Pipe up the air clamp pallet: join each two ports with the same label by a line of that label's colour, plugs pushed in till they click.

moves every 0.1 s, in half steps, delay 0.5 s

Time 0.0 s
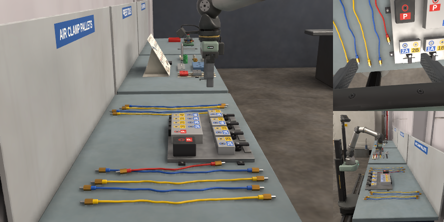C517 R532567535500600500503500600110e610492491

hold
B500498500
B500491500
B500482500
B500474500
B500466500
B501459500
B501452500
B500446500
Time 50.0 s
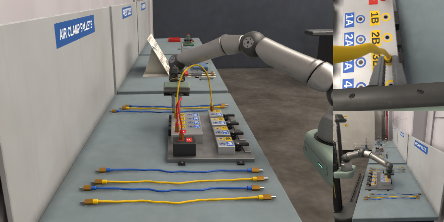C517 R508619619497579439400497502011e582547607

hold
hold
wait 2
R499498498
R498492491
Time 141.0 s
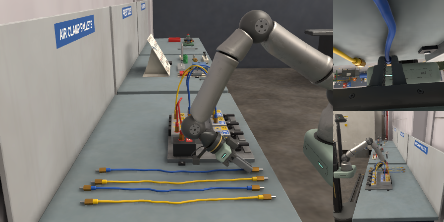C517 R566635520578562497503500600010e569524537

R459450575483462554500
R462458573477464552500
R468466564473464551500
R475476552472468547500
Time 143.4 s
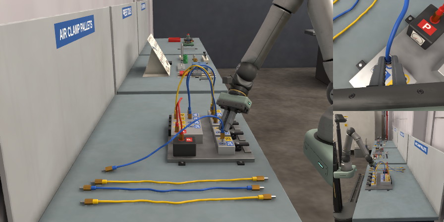C517 R547614551460579454425500566010e619492570

R500516500
R500518500
R500518500
R500522500
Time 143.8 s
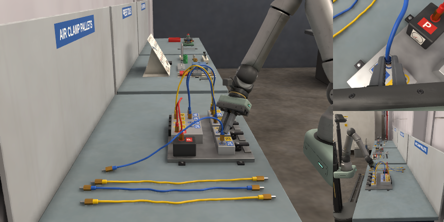C517 R547617551458578453425500566010e618493573

R498524500
R498526500
hold
R497522497
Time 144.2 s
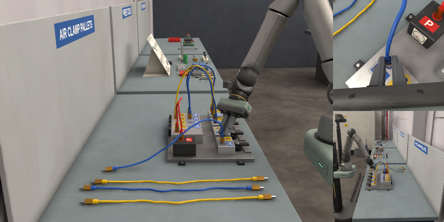C517 R547618551458577452425500566010e616495576

hold
hold
R497512497
R497506497
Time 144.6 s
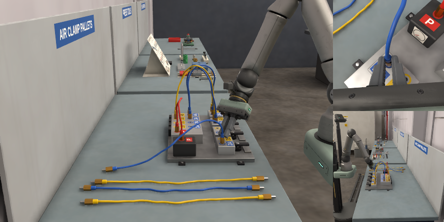C517 R548620552457576451425500566011e616496578

R499500498
R499494498
hold
hold
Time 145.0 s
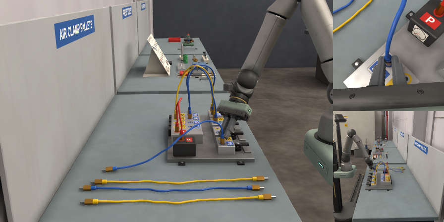C517 R548621552458577452425500566010e615496578

R500500500500500500500
hold
hold
hold
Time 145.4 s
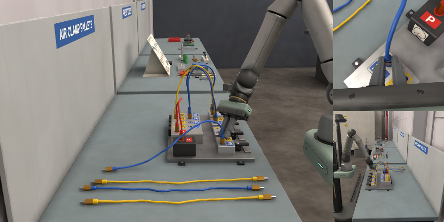C517 R548621552459578453425500566010e616495576

R500500500500500500521
hold
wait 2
R500498502
R508482510498500501500
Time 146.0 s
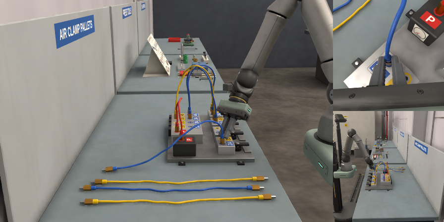C517 R548621552459578453425500566016e615495576

R520462521
R525444531502508499500
R520434536508516494500
R507430532511530488500
R491428529512544482500
R482430522513550479500
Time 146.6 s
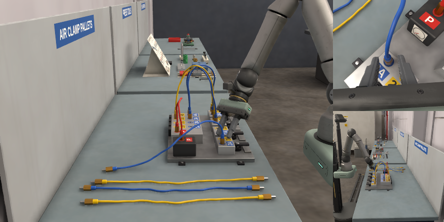C517 R548619553458578453425500566031e617494575

R479436520511550478500
R477440519509550480500
R473446516507550479500
R469452509504550476500
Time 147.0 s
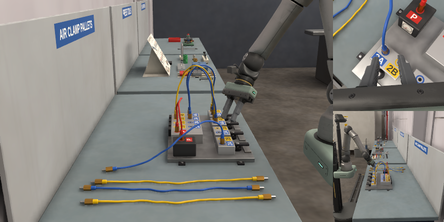C517 R552605560456582462435500576031e630487559

R461456507502554476500
R453458505500560475500
R447464499498564473500
R442472494494566474500
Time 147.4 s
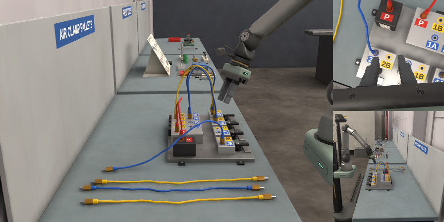C517 R548590565461591486467500594031e639484545

R436478491492566475500
R431486486489566477500e403538553
R429496479486566480500
R426502474483566484500
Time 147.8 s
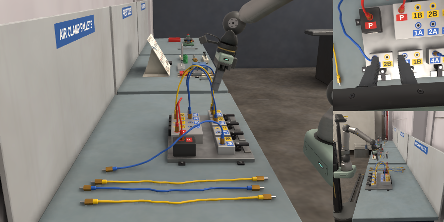C517 R539579566476597501508501600031e634485548

R423506469481566485500
R422514467479566487500
R420520464478564490500
R417526459477564494500
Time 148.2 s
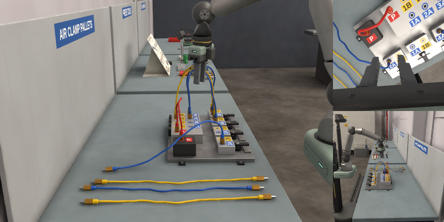C517 R525574564497600502555500584031e614491560

R416532457476566496500
R416538455476566498500
R417544453477566503500
R415550451478566507500
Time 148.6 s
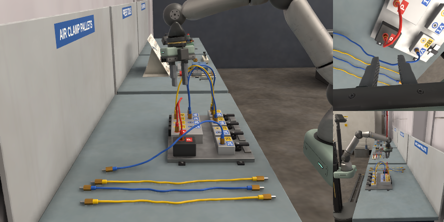C517 R508576557507599487589500546031e594503565

R417554451477566509500e478526499
R421562450476566513500
R423568453477566517500
R427574454481566520500
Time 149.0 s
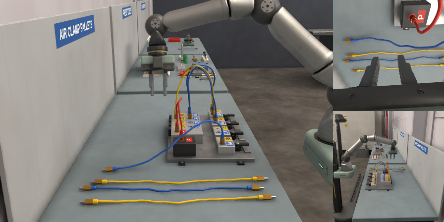C517 R490583548500595467600499498031e580515565

R436580460483564521500
R450582469484562523500
R463576481486556525500
R478564489491544520500
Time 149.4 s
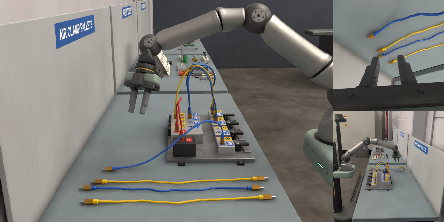C517 R472595537476587457586499450031e574521564

R487542495496530516500
R497518497
R500504502
hold
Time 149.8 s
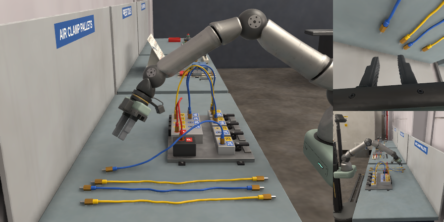C517 R457613528445576465553499415031e569525559

hold
R502518499500514500497
R505538497500528502495
R505546495500528502500
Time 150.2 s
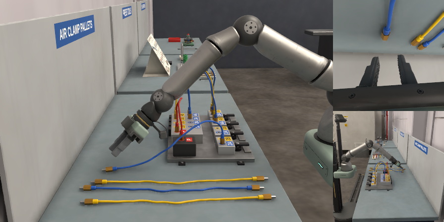C517 R454622526430567476532500405031e566530558

R504548501500522502500
R500544500500514502500
R500536498
R500518500
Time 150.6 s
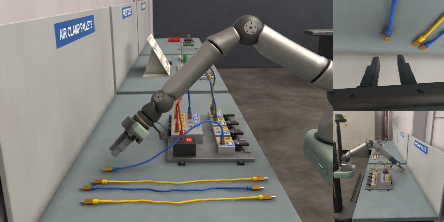C517 R454624526429567479528500404028e566530556

hold
hold
R500500500500500500474
hold
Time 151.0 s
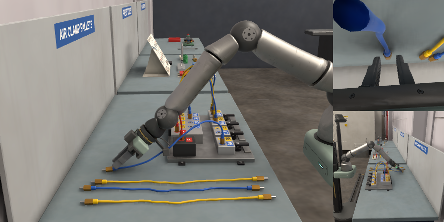C517 R455634525425566491512500401026e562534550

hold
hold
hold
hold
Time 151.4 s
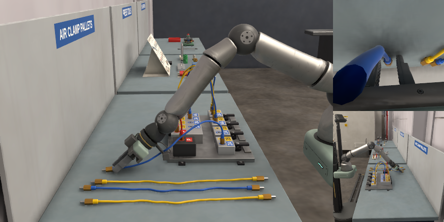C517 R455637525425566491511500401026e562536551

R502474500500498498500
R507448506501498494500
R524432526504496484500
R543428545505492472500e549426432
R553422560505490462500e548436436
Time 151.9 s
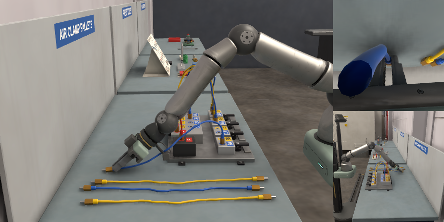C517 R455637526425566491511500401010e562536551

R556422567508490459500
R556426573508490457500
R558430576511490455500
R557434580512490451500
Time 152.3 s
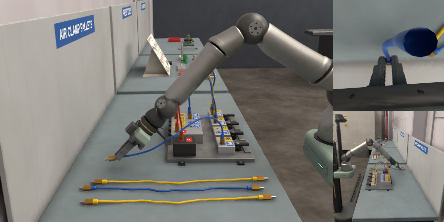C517 R458625529431572490514500401010e566527545

R556438582512492451500
R555446587514492452500
R557450590516492450500
R558460592516492450500
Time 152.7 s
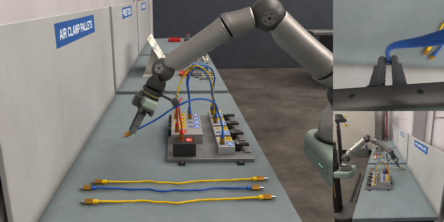C517 R471609544457590490522500403010e575516536

R560470593516494450500
R562484593516494452500
R562500591515496456500
R568516586514498460500
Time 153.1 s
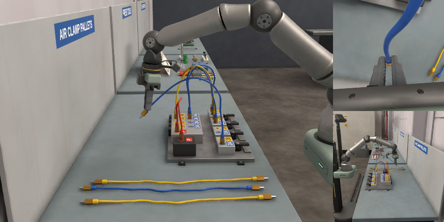C517 R483595562492600497529500404010e574517539

R570530578513498464500
R571546571511500472500
R572560561508502477500
R563564546506502483500
